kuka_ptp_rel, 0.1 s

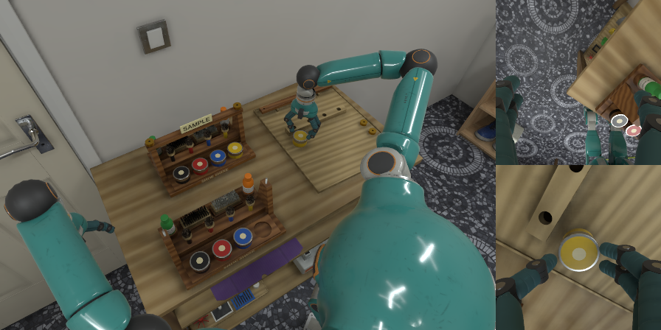R joints 92 122 -73 119 -74 77 21, 366 -468 68, -2 -1 -100, -100 0 2, 48, tips 0 -34 145, 12 32 147, -12 32 147. L joints 130 54 -76 50 -81 107 -63, 645 238 225, 0 0 -100, 0 -100 0, 126, tips 0 75 145, 12 -74 147, -12 -74 147. Torso joints 364. Base. Camera 197 354 924, 26 -56 -79, -91 -41 -1

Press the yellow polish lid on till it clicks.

R: PTP_REL {A1 -0.01, A2 -0.02, A3 -0.07, A4 -0.16, A5 0.20, A6 0.00, A7 -0.23}
R: GRIP(30.9)
R: SET_thumb({thumb_x 0.0, thumb_y -1.0, thumb_z -0.4})
R: SET_index({index_x 0.0, index_y 1.7, index_z -0.4})
R: SET_middle({middle_x 0.0, middle_y 1.7, middle_z -0.4})
L: PTP_REL {A1 0.01, A2 0.05, A3 0.01, A4 0.10, A5 0.01, A6 0.00, A7 0.06}
